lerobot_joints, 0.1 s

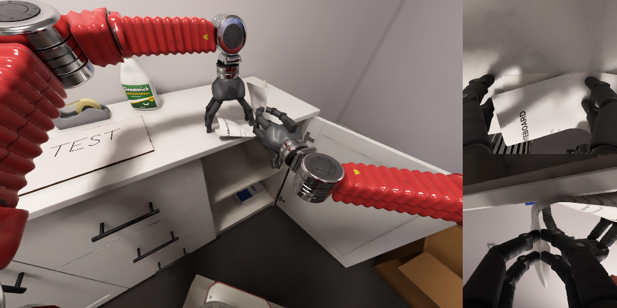R joints 94 33 -92 127 -13 -62 7, 606 43 882, 85 53 0, -53 84 11, 0, tips 18 -5 147, 18 6 148, -18 7 148, -18 -7 148. L joints 127 31 -104 86 -72 88 -7, 615 152 833, 0 -1 -100, 51 -86 1, 125, tips 18 70 147, 18 -71 146, -18 -71 147, -18 72 146. Torso joints 197. Head 16 44. Camera 190 23 1119, 69 20 -70, 28 -96 0
{"right_j1.pos": 94.4, "right_j2.pos": 33.0, "right_j3.pos": -92.2, "right_j4.pos": 126.7, "right_j5.pos": -13.3, "right_j6.pos": -62.0, "right_j7.pos": 7.1, "right_grip.pos": 0, "right_thumb_x.pos": 17.6, "right_thumb_y.pos": -5.1, "right_thumb_z.pos": 147.2, "right_index_x.pos": 18.4, "right_index_y.pos": 6.2, "right_index_z.pos": 147.8, "right_middle_x.pos": -18.4, "right_middle_y.pos": 6.7, "right_middle_z.pos": 147.9, "right_ring_x.pos": -18.4, "right_ring_y.pos": -7.1, "right_ring_z.pos": 147.8, "left_j1.pos": 127.3, "left_j2.pos": 30.5, "left_j3.pos": -104.2, "left_j4.pos": 85.7, "left_j5.pos": -71.5, "left_j6.pos": 88.0, "left_j7.pos": -6.7, "left_grip.pos": 99, "left_thumb_x.pos": 18.4, "left_thumb_y.pos": 70.4, "left_thumb_z.pos": 146.8, "left_index_x.pos": 18.4, "left_index_y.pos": -70.8, "left_index_z.pos": 146.4, "left_middle_x.pos": -18.4, "left_middle_y.pos": -70.6, "left_middle_z.pos": 146.8, "left_ring_x.pos": -18.4, "left_ring_y.pos": 72.1, "left_ring_z.pos": 145.7, "t1.pos": 197.3, "pan.pos": 16.0, "tilt.pos": 44.1}

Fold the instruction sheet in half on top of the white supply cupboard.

{"right_j1.pos": 94.4, "right_j2.pos": 33.0, "right_j3.pos": -92.2, "right_j4.pos": 126.7, "right_j5.pos": -13.4, "right_j6.pos": -62.0, "right_j7.pos": 7.1, "right_grip.pos": 0, "right_thumb_x.pos": 18.9, "right_thumb_y.pos": 27.2, "right_thumb_z.pos": 124.6, "right_index_x.pos": 18.4, "right_index_y.pos": -38.0, "right_index_z.pos": 112.9, "right_middle_x.pos": -18.4, "right_middle_y.pos": -37.4, "right_middle_z.pos": 113.0, "right_ring_x.pos": -18.4, "right_ring_y.pos": 37.3, "right_ring_z.pos": 112.7, "left_j1.pos": 127.8, "left_j2.pos": 30.9, "left_j3.pos": -104.3, "left_j4.pos": 86.4, "left_j5.pos": -71.4, "left_j6.pos": 88.5, "left_j7.pos": -5.7, "left_grip.pos": 99, "left_thumb_x.pos": 18.1, "left_thumb_y.pos": 70.3, "left_thumb_z.pos": 146.9, "left_index_x.pos": 18.4, "left_index_y.pos": -69.8, "left_index_z.pos": 147.4, "left_middle_x.pos": -18.4, "left_middle_y.pos": -70.0, "left_middle_z.pos": 146.8, "left_ring_x.pos": -18.4, "left_ring_y.pos": 68.6, "left_ring_z.pos": 146.6, "t1.pos": 197.2, "pan.pos": 16.0, "tilt.pos": 44.1}
